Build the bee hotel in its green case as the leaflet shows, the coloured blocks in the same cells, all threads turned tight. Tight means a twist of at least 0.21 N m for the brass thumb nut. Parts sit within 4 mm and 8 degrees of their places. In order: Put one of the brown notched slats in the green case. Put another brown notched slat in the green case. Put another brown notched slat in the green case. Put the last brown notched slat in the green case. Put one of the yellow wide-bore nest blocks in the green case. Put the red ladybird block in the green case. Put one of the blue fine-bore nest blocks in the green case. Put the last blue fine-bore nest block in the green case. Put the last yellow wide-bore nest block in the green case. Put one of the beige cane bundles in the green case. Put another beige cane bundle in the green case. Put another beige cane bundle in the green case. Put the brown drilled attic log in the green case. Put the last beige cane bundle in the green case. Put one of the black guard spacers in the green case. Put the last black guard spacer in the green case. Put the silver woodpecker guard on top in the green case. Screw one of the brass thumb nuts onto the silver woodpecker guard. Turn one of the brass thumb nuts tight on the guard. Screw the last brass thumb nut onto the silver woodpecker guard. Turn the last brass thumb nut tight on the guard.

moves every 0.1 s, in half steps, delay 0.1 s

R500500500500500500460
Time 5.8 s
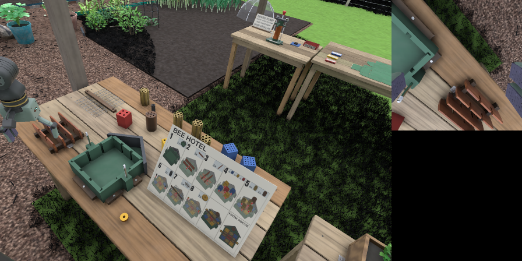C542 R372647384500600500401500484120e292620359

R492508513500494500460
R478518532500484500460
R460532555500474500460
R449544575500464500460
R440552587500458500460
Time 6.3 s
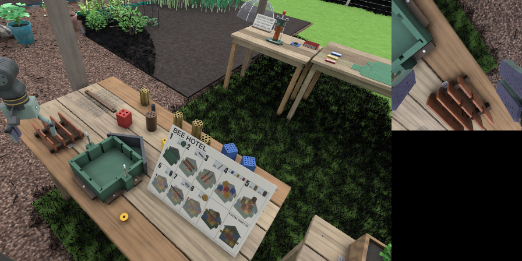C542 R366651392500600500404500471097e290622358

R435556593500456500460
R430558597503454501460e486524493
R430560597503454501460e491518497
R437556590503456501463
R444554582501460502500
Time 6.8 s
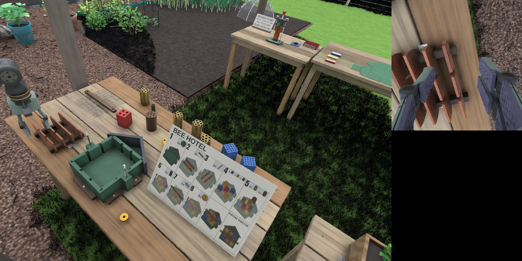C542 R349666416501600499423500436052e286629356

R457548562501470502500
R471540543503480501500
R483526525503488501500
R493510512
hold
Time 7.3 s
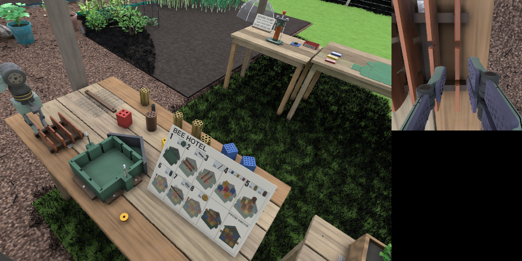C542 R341676429500600499438500422028e286634359

hold
R501502497
R499518498
R498538497501500502500
R499550498
R500554500
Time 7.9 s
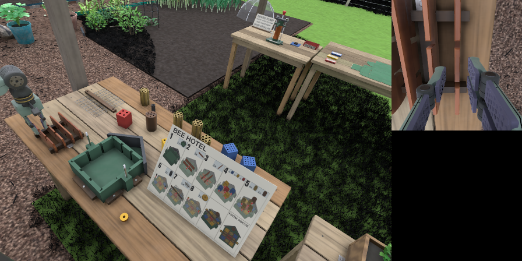C542 R340680428499600500438500422028e286635358

R500544500
R500534500
R500518500
hold
hold
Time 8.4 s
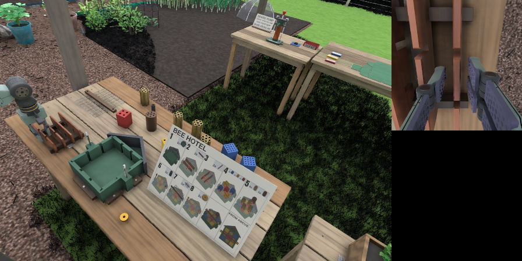C542 R340690428499600500438500422028e284640358

hold
R500498500500500500472
hold
R500500500
hold
hold
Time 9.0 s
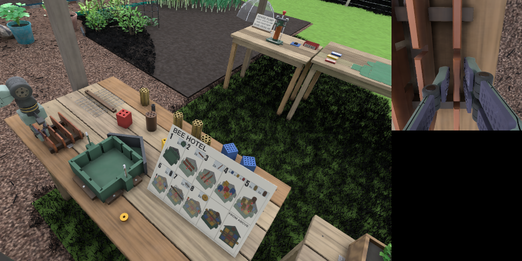C542 R340690428499600500438500422014e284640358

hold
hold
hold
R500484500
R500458500501500497500
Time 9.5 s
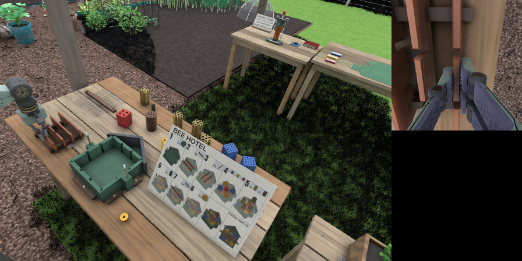C542 R340690428499600500438500422007e284640358

R508426494
R523404487
R550402474
R580418457
R602442444
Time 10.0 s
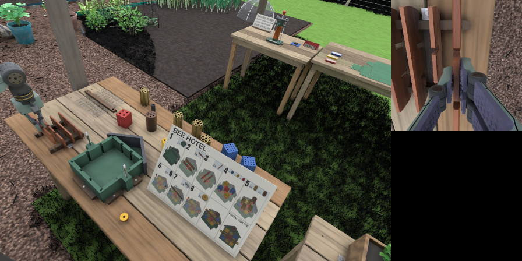C542 R345672426501600501438501422007e287631359

R612464441
R618478439
R620490438
R623498436
R621502437
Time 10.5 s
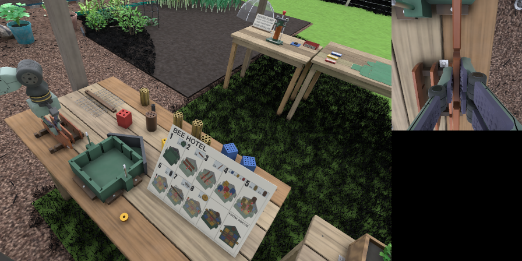C542 R374662410500600501438501422007e297621366

R621506437e571496561
R620510438e577506566
R616518440e586522572
R605524445e585514559
R581530456
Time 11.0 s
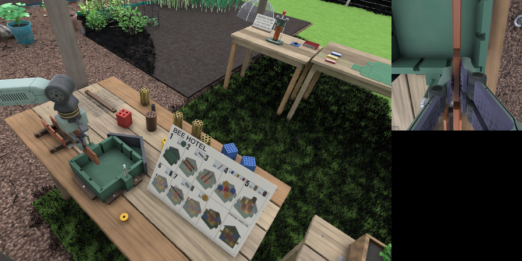C542 R404664394500600501438500422007e316618381

R553532472
R529526486499500498500
R509514496
hold
hold
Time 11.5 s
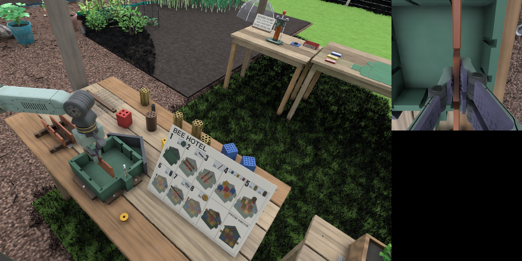C542 R417670387500600500438500422007e327620387

hold
R502504503
R502506506501500502500
R503508508
R502510506
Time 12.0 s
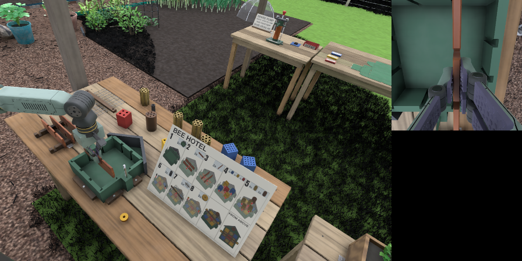C542 R417671388500600500438500422007e327620387

R501516504
R499524503
R498532501
R500536500
R500538500
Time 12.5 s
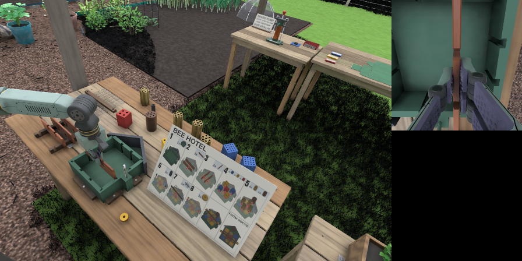C542 R417676389500600501438500422007e327622388

R500538500
R500538500
R500538500
R500530500498500501500
R500520500
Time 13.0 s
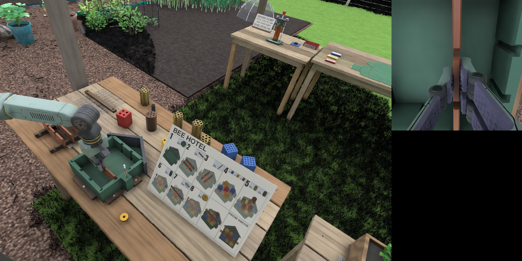C542 R417686389500600501438500422007e327626390

hold
hold
hold
R500502500500500500521
hold
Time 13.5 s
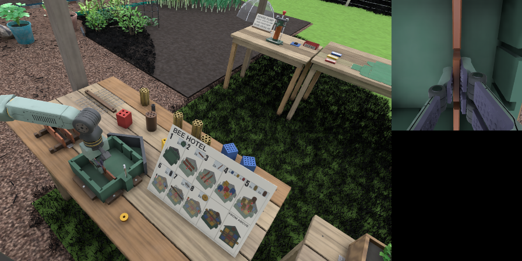C542 R417689389499600500438500422007e327627390

hold
hold
hold
hold
R500484500
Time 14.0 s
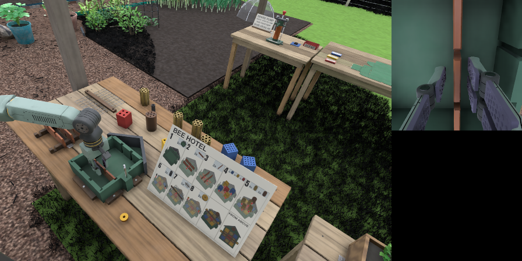C542 R417689389499600500438500422028e327627390

R500456500
R495424503
R486402504
R456410513
R411442525
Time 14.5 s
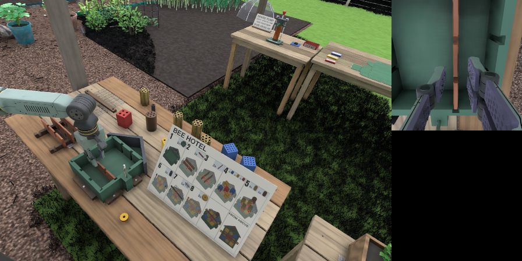C542 R415672389500600500438500422028e326622388

R380474536
R372492546
R378502554500500500500
R379508560
R385512569e434510440
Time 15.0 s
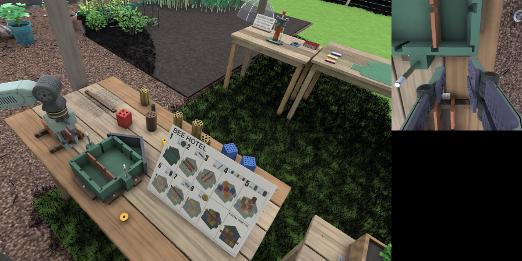C542 R386667400500600500438500422028e304626376

R389514576e449500445
R396514583
R399518591e477508477
R408520592e489492483
R418518590e501492497
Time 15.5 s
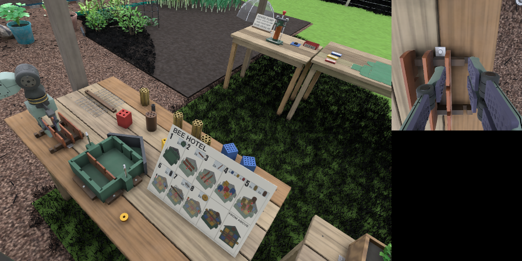C542 R359671421500600499438500422028e292630365

R438520577
R456522560
R475518535
R489510517
hold
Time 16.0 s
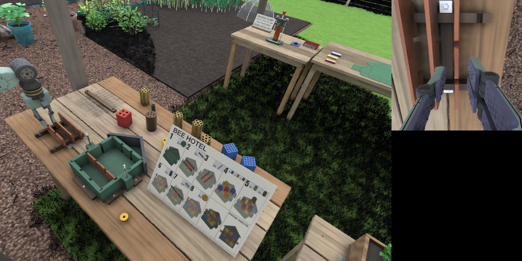C542 R347675436500600500438500422028e292631366

hold
R500500500
R500510500
R500528500
R499546498
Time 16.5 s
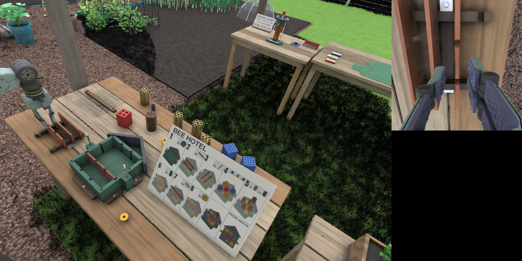C542 R347677436500600500438500422028e292632366

R499556498
R500552500
R500542500
R500526500
hold
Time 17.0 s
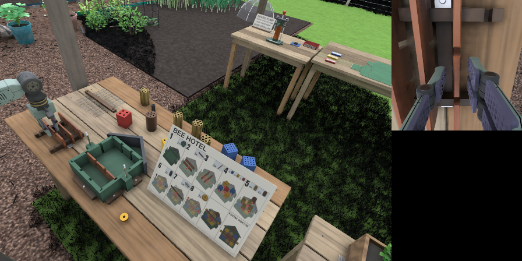C542 R347689436500600500438500422028e290638366

R500502500
hold
hold
R500500500500500500472
hold
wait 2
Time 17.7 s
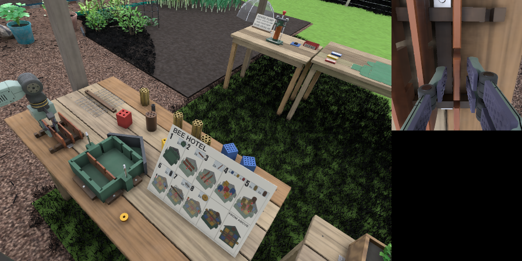C542 R347690436500600500438500422022e290638366

hold
hold
hold
hold
R500482500
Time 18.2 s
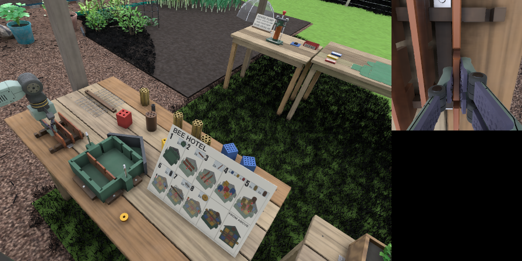C542 R347690436500600500438500422007e290638366

R500452500
R514416503
R537392509
R572394515
R608412518
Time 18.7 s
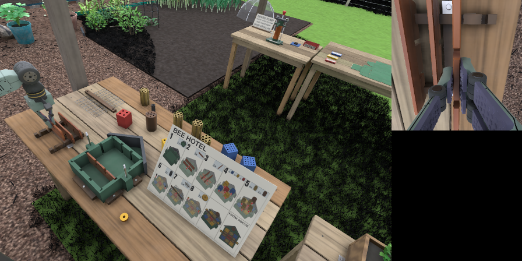C542 R350675437500600500438500422007e294631368

R630442512
R640464501
R642484486
R635496473
R629504456
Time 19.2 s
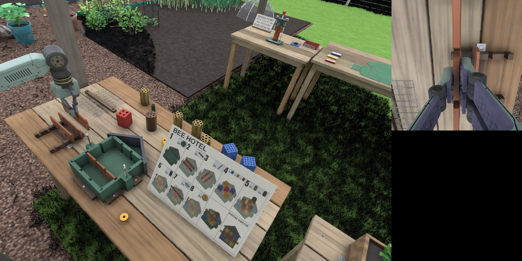C542 R381660438499600500438499422007e315621381

R619508441
R612512426
R606516413
R596520403
R583524397e542518523
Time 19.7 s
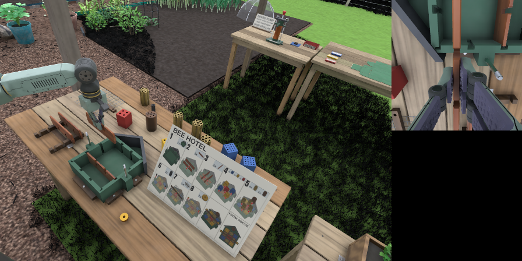C542 R415663419499600501438500422007e333618388

R564528408e534524523
R543534431
R522526461
R509514485
hold
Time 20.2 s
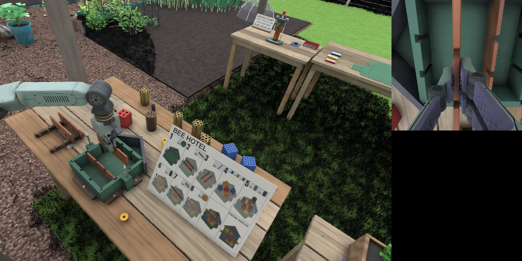C542 R427670401499600501438500422007e339621392

hold
hold
R498504501
R498510501
R497520499
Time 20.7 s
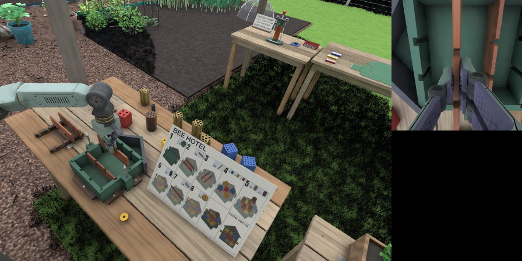C542 R427671401500600500438500422007e338622392

R497524499
R500532500
R501536502
R500540500
R500538500
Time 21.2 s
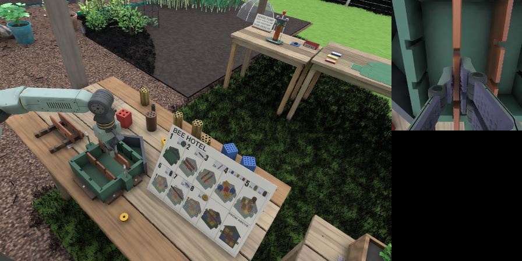C542 R427679401500600500438500422007e338625393

R500540500
R500536500
R500528500
R500518500
R500510500
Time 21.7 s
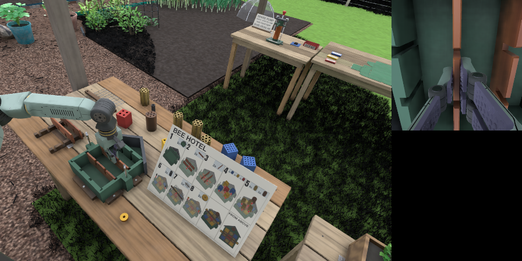C542 R427687401500600500438500422007e337629394

hold
hold
R500500500500500500521
hold
hold
hold
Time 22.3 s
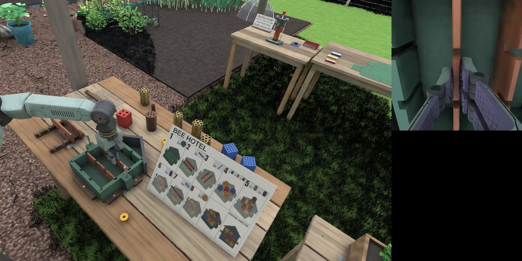C542 R427688401500600500438500422013e337629394

hold
hold
R500494500
R500472500
R498442501
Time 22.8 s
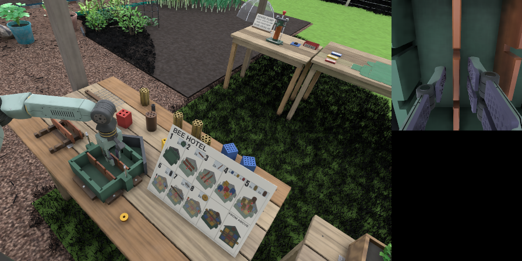C542 R427688401500600500438500422028e337629394

R494414509
R484402523
R461424557
R436460588
R416486606
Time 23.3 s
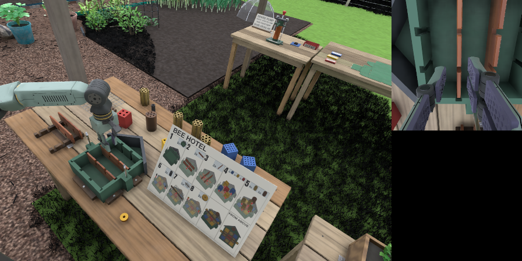C542 R424668406500600501438500422028e336622391

R410500603
R404508594500500500500
R400512588
R394514579
R390514573
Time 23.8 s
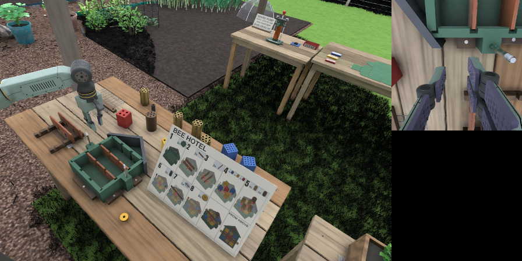C542 R401668432500600499438500422028e324626388

R388518562
R381520559
R388520548
R397518537
R423518525
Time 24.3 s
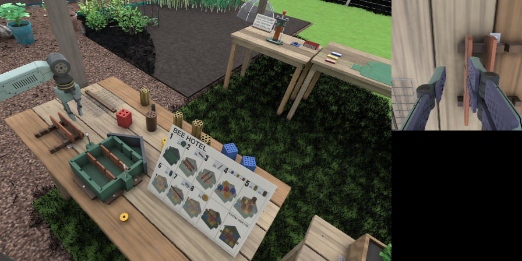C542 R371672448500600499438500422028e311632383

R444520518
R474514508
hold
hold
R500500500
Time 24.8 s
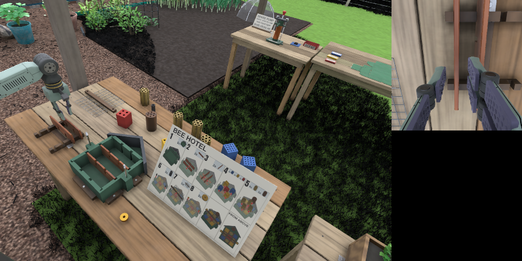C542 R359676452500600500438500422028e306634381

hold
R500510500
R502528499
R502544499
R502554499
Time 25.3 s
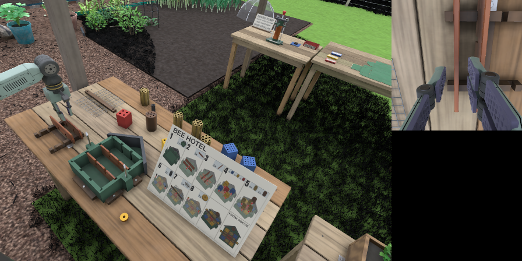C542 R359678452500600500438500422028e306635381

R502552499
R500542500
R500524500
R500510500
hold
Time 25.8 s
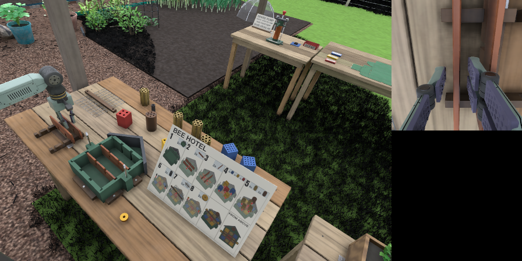C542 R359689452500600500438500422028e304640381

hold
R500500500500500500472
hold
hold
hold
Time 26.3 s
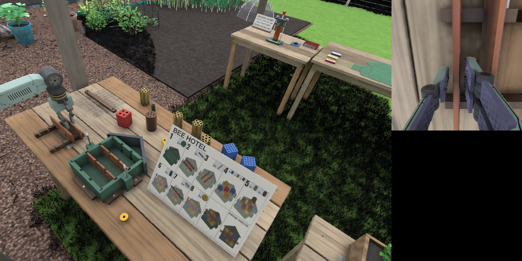C542 R359690451500600500438500422016e304641381

hold
hold
hold
hold
R500482500
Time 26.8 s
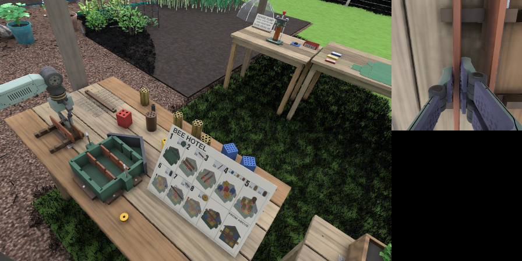C542 R359690451500600500438500422007e304641381

R502452499501500502500
R508416494501494502500
R519388485500488500500
R537378469500476500500
R558390450500464500500
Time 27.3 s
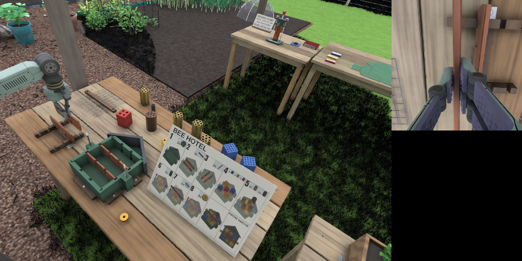C542 R362671449500600501442500418007e307633380

R577410432500452500500
R593428419500442500500
R597450414499438498500
R602466411499434498500
R605478409499432498500e538472506
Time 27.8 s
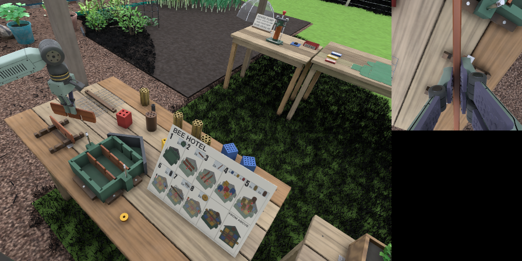C542 R383651431499600501486501401007e313617378

R609484407499430498500e544488519
R604494410499432498500e547494524
R605502409499432498500e556498527
R605516409499432498500e563512537
R604532410499434498500e566514535
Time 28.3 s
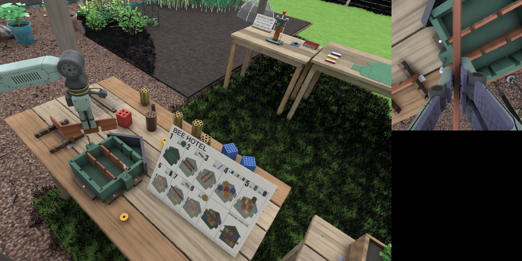C542 R413650404499600501550501414007e329612383

R590556422499442498500e561526539
R572580435499452498500e548532533
R549586458499466498500e531530525
R524574479499482498500
R509552492
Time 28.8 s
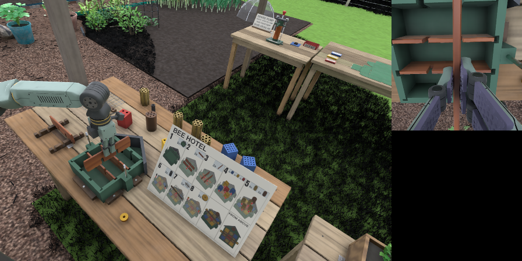C542 R429666390499600500577501437007e339617390

R502522499
hold
hold
hold
R498506501
R497512499
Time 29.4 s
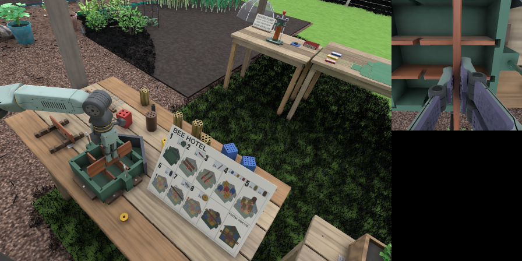C542 R429670390499600500578501438007e340619391

R499518498499500498500
R500522500
R500530500
R500536500
R500540500
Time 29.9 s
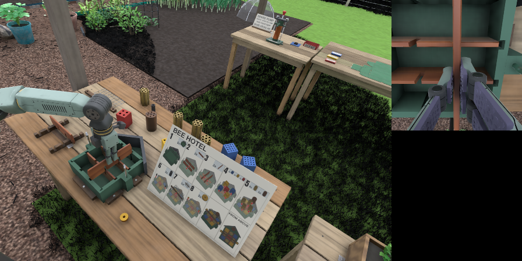C542 R429675390500600500578500438007e339622392

R500540500
R500538500
R500536500
R500530500
R500520500
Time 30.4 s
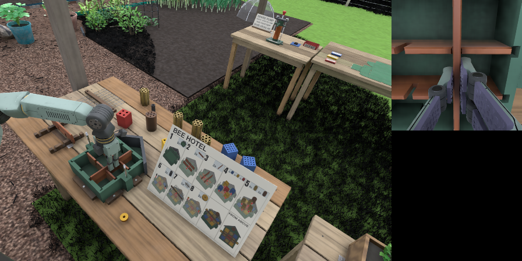C542 R429685390500600500578500438007e338626393

R500510500
hold
hold
R500502500500500500521
hold
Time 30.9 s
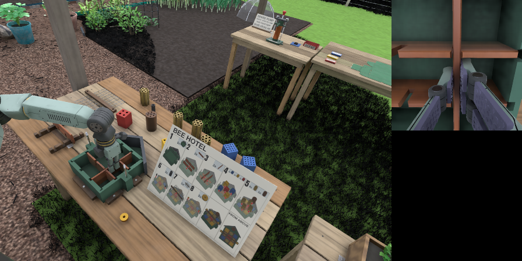C542 R429688390500600500578500438007e338627394

hold
hold
hold
hold
R500484500
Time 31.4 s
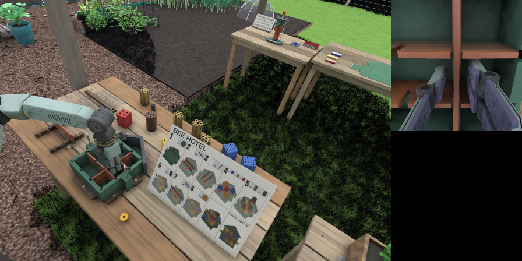C542 R429688390500600500578500438028e338627394

R498456501
R487424502500504500500
R465404502500514500500
R432410502500528500500
R396436506500542500500e412514472
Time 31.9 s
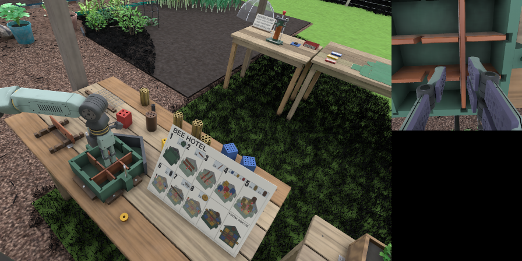C542 R422670390500600500572500430028e332621389

R376468515501552502500
R371492526499558503500e393542461
R376506534499558503500e398530447
R383512544498558501500e406514437
R389514554498560501500e421502435
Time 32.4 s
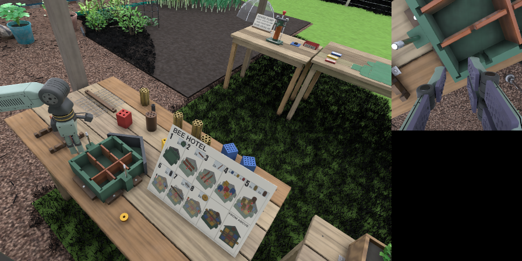C542 R393667396500600500535500406028e310628381

R398514563501558502500e437500441
R404514573501558502500e454498452
R409512584501560502500e471506471
R420514593501558502500e486498483
R427516603501558502500e498508501
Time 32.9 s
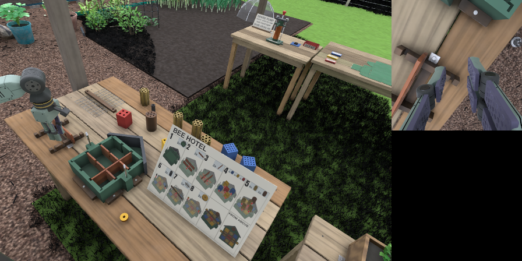C542 R368670414500600500483500401028e294629367

R436516607501556502500e508522519
R445520606500552500500e517514525
R459520594501544502500e524492522
R472518574503532501500
R486514545503520501500
